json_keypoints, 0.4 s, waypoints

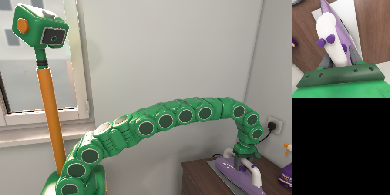R 858 -77 98, 0 0 -100, -99 13 0, 49. Camera 231 -617 674, 21 93 -29, 97 -22 0
{"arm": {"points": [857.9, -76.5, 218.1, 892.0, -81.4, 98.1, 823.6, -72.6, 98.1]}}

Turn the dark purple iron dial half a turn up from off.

{"arm": {"points": [857.9, -76.8, 218.6, 892.1, -72.3, 98.6, 823.8, -82.0, 98.7]}}
